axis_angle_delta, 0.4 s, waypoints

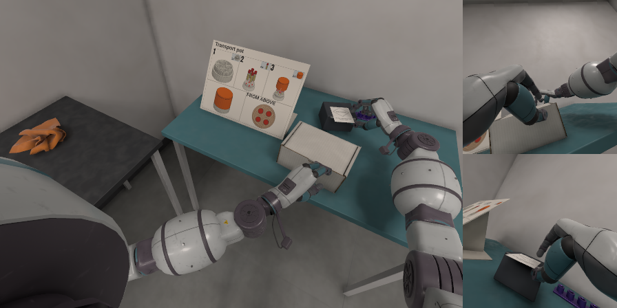R 959 -65 104, 47 65 -60, 51 36 79, 19, tips 21 21 152, 26 67 149, 9 53 89. L 566 -29 121, 74 -50 -45, -50 4 -86, 16, tips 22 -32 153, 23 -83 155, 8 -54 93. Base. Head 29 50. Camera 123 35 673, 56 31 -77, 48 -88 0

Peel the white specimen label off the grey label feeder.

right position: 0.1 0.3 0.4; rotation: 0.61 -0.79 -0.07 0.7; gripper: 0.0; thumb: 0.1 2.4 -0.4; index: 0.0 0.1 0.1; middle: 0.0 0.1 -0.2
left position: 0.0 0.1 0.0; thumb: 0.0 0.0 0.0; index: -0.1 0.0 0.0; middle: 0.0 0.0 0.0
base: 0.0 0.0 0.0
